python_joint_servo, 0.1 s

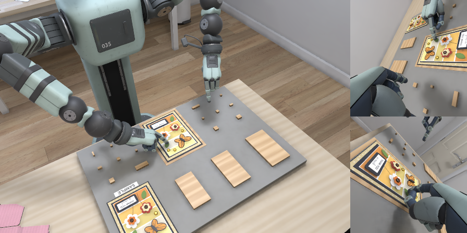R joints 122 29 30 102 -4 -15 -79, 510 -76 829, 5 13 -99, 34 93 14, 0, tips 27 66 79, 24 92 102, 5 34 54, -8 31 49. L joints 145 48 40 128 38 2 -46, 457 172 912, 0 0 -100, -86 50 0, 60, tips 13 10 103, 12 -87 104, 6 -36 62, -8 -34 55. Torso joints 629. Base. Camera 1006 -243 1516, -61 32 -73, 51 86 -5
right.servo_j([2.129, 0.509, 0.532, 1.788, -0.062, -0.268, -1.376])
right.gripper.move(0.000)
right.move_thumb(0.027, 0.066, 0.079)
right.move_index(0.024, 0.092, 0.102)
right.move_middle(0.005, 0.034, 0.054)
right.move_ring(-0.008, 0.031, 0.049)
left.servo_j([2.522, 0.841, 0.695, 2.225, 0.658, 0.030, -0.801])
left.gripper.move(0.060)
left.move_thumb(0.013, 0.010, 0.103)
left.move_index(0.012, -0.087, 0.104)
left.move_middle(0.006, -0.036, 0.062)
left.move_ring(-0.008, -0.034, 0.055)
torso.move(0.629)
base.move(0.000, 0.000, 0.000)

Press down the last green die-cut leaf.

right.servo_j([2.108, 0.508, 0.527, 1.782, -0.071, -0.260, -1.388])
right.move_index(0.024, 0.092, 0.103)
left.servo_j([2.521, 0.840, 0.695, 2.223, 0.657, 0.030, -0.802])
left.gripper.move(0.059)
left.move_thumb(0.013, 0.010, 0.104)
left.move_index(0.012, -0.089, 0.103)
left.move_middle(0.006, -0.036, 0.061)
